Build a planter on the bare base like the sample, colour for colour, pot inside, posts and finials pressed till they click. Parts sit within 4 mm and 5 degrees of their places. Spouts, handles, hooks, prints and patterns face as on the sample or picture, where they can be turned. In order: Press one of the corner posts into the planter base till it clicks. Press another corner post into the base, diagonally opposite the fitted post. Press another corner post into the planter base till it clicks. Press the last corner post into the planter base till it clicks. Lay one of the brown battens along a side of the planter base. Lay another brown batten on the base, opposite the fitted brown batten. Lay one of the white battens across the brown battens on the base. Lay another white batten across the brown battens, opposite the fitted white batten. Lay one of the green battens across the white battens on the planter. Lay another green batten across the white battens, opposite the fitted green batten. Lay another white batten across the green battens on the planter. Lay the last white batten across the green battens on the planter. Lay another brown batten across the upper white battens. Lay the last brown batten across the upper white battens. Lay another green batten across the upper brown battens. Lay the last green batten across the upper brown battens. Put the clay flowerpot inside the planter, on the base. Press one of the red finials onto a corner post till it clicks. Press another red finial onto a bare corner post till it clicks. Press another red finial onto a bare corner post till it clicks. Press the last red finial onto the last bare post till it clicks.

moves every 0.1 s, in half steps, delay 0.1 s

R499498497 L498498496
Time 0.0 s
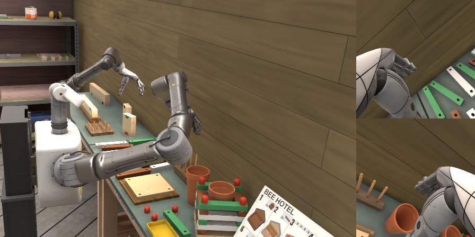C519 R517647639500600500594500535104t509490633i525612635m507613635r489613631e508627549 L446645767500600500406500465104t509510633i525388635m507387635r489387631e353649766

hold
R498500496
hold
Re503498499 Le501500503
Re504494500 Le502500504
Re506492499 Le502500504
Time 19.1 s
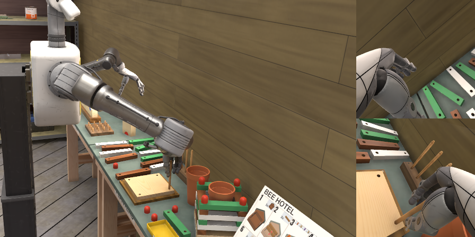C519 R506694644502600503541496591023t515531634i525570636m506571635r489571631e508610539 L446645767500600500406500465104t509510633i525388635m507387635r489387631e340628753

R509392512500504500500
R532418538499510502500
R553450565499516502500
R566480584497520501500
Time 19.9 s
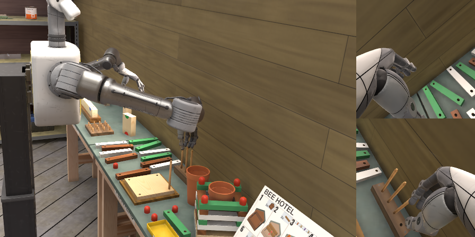C519 R525674668500600500558500581023t515531634i525570636m506571635r489571631e514602564 L446645768500600500406500465104t509510633i525388635m507387635r489387631e340628753

R534518539501512498500
R516514517
R505506503501502498500
hold
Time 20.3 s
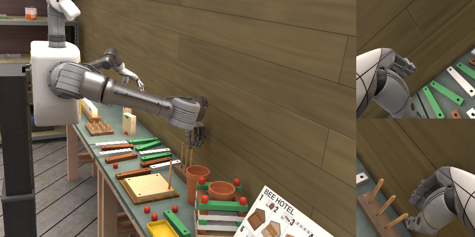C519 R531677676500600500564500577023t515531634i525570636m506571635r489571631e513604571 L446645767500600500406500465104t509510633i525388635m507387635r489387631e340628753

hold
R498524499
R498552499
R496574498
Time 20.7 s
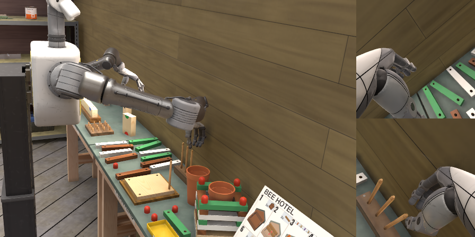C519 R532680676500600500564500577023t515531634i525570636m506571635r489571631e513607572 L446645767500600500406500465104t509510633i525388635m507387635r489387631e340628753

R497582496
R496586495
R496584495
R496570498
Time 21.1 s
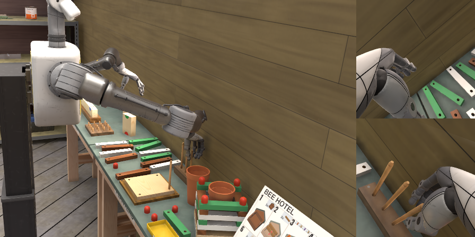C519 R531697676500600500564500577023t515531634i525570636m506571635r489571631e509616574 L446645767500600500406500465104t509510633i525388635m507387635r489387631e340628753

R496552498
R496528498
hold
hold
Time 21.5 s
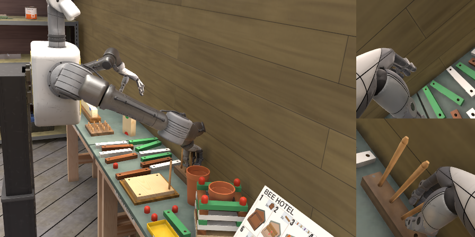C519 R531706676500600500564500577023t515531634i525570636m506571635r489571631e507620576 L446645767500600500406500465104t509510633i525388635m507387635r489387631e340628753

Rt500503500i500498500m501499500r500498500
Rt501506500i500494500m501495500r500495500
Rr500495500
Rt501505500i500494500m500495500r500495500
Rt501505500i500494500m500495500r500495500
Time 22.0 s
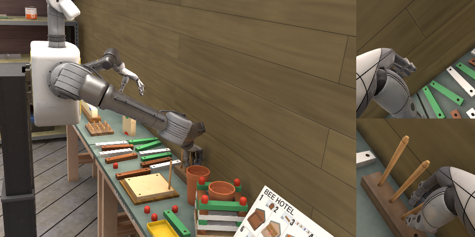C519 R531706676500600500564500577013t516536634i525565636m507566635r489566631e507620576 L446645767500600500406500465104t509510633i525388635m507387635r489387631e340628753

Rt501505500i500494500m500495500r500495500
Rt501505500i500494500m500495500r500495500
Rt501505500i500495500m500495500r500495500
Rt500502499i499498499m500499499r500494500
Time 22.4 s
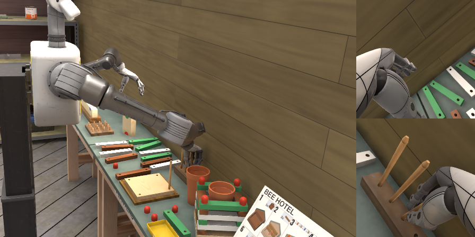C519 R531706676500600500564500577003t517541635i525558636m507561636r489560632e507620576 L446645767500600500406500465104t509510633i525388635m507387635r489387631e340628753

Rt501506498i499497498m499499499r500495500
Rt501510496i499496498m499497498
Rt501510496
Rt500508498i499497499r500499500
